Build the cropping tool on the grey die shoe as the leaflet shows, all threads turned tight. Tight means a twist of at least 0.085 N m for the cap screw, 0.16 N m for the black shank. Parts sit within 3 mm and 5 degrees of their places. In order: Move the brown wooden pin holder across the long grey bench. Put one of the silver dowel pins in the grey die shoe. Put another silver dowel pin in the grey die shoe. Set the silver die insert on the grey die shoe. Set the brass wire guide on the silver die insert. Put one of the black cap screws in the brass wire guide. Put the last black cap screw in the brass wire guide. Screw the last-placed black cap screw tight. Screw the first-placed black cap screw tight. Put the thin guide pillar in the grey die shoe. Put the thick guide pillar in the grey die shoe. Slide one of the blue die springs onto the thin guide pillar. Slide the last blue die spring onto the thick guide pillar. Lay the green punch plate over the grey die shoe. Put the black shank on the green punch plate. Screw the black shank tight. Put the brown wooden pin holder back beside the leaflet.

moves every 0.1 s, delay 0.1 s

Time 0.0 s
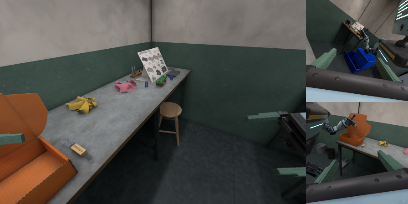C532 R563557295401515506501465594110e627601235 L426549286598507517518463409110e366590213 E492532

hold
R500497500 L500497500
R500491500e499493501 L500491500e500491500
R500483500e497486501 L500483499e500483499
R500477499501500500500e498480502 L500477499501500500500e500477500
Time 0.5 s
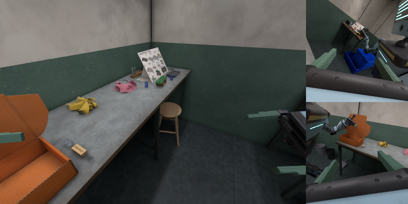C532 R563556296401515506501465594110e627602236 L426548286598507517518463409110e366590214 E492532

R500473499e500478504 L500473500e499476502
R500474500e501478504 L500473500e499476502
R500478500e500480501 L500478500e500478500
R500480500e499481500 L500481500e501480499
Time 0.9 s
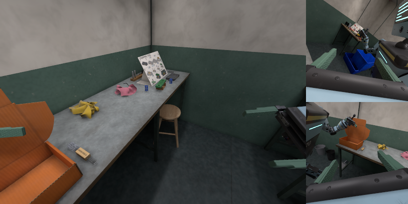C532 R562555299401515506501464593110e626601241 L426547289598507517518464409110e365588217 E492532

R500481500e498481499 L500481500e502480499
R500481500e498480499 L500481500e502479499
R500484501e497481497 L500484501e502480498
R500491501499500500500e497485495 L500491501e503484496
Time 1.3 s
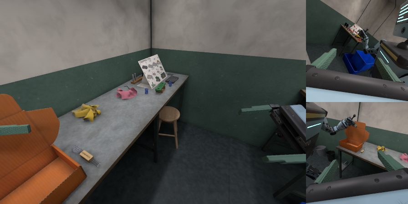C532 R562556303401515506501464593110e625602244 L425548293598507517518464409110e365590220 E492532

R500499501 L500499501499500500500e502493497
hold
L500501500
hold
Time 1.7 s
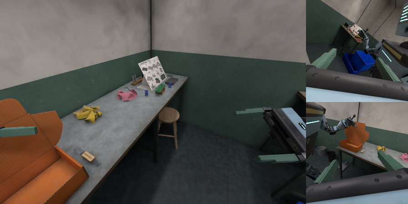C532 R562559304401515506501465594110e624604244 L425551294598507517518463409110e366591221 E492532

hold
B501499500
B505497499
B511492497
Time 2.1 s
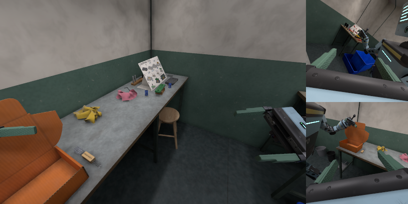C532 R562559304401515506501465594110e624604245 L425551294598507517518463409110e366591221 E492532

B517487494
B523482492
B529478491
B534475490
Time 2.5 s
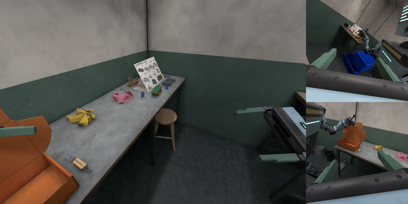C532 R562559304401515506501465594110e624604244 L425551294598507517518463409110e366591221 E492532

B539472488
B543468487
B545466486
B547464486
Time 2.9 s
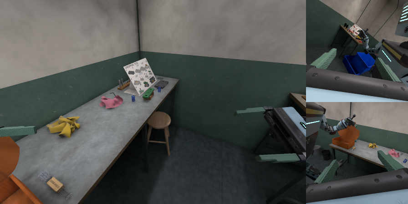C532 R562559304401515506501465594110e622604242 L425551294598507517518463409110e364591217 E492532

B549463485
B550462484
B551462484
B550463485
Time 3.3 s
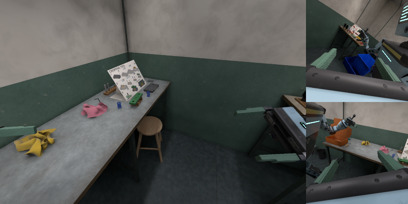C532 R562559304401515506501465594110e624604244 L425551294598507517518463409110e366591221 E492532

B548464485
B545466486
B543468487
B539471488
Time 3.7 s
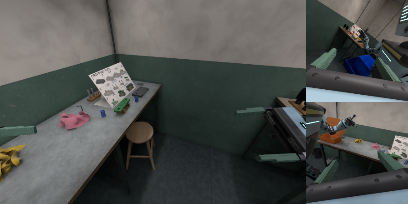C532 R562559304401515506501465594110e622604242 L425551294598507517518463409110e364591218 E492532

B535474489
B530477491
B524482493
B518487494
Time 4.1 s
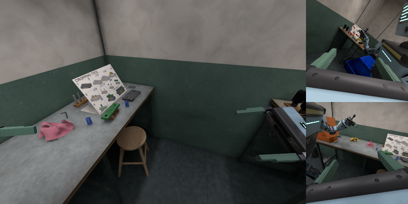C532 R562559304401515506501465594110e624603244 L425551294598507517518463409110e365591220 E492532

B512491496
B506496498
B504499499
B510501497
